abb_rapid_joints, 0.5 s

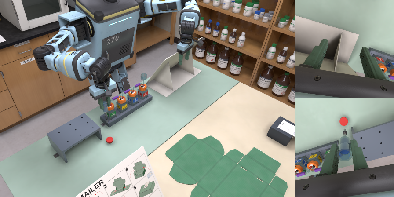R joints 110 60 -88 84 92 -97 30, 509 -426 269, 0 -1 -100, -9 -100 1, 24. L joints 120 32 -104 92 -76 84 -115, 503 160 262, 0 0 -100, 12 -99 0, 62. Torso joints 492. Base. Camera 1244 -887 1044, -53 54 -65, 70 71 2
T_ROB_R: MoveAbsJ [110.0,59.7,-88.4,84.2,91.8,-97.4,30.0], vmax, fine, tool0;
T_ROB_R: g_MoveTo 24.1;
T_ROB_L: MoveAbsJ [120.5,31.9,-104.3,92.0,-76.1,84.2,-115.3], vmax, fine, tool0;
T_ROB_L: g_MoveTo 62.4;
Set_torso [492.0];
Set_base [0.0,0.0,0.0];

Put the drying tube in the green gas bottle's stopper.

T_ROB_R: MoveAbsJ [110.6,65.4,-85.3,113.2,97.1,-99.2,53.9], vmax, fine, tool0;
T_ROB_R: g_MoveTo 0.0;
T_ROB_L: MoveAbsJ [120.0,31.8,-104.5,91.8,-76.2,84.0,-115.5], vmax, fine, tool0;
Set_torso [493.3];
Set_base [0.2,0.2,0.0];
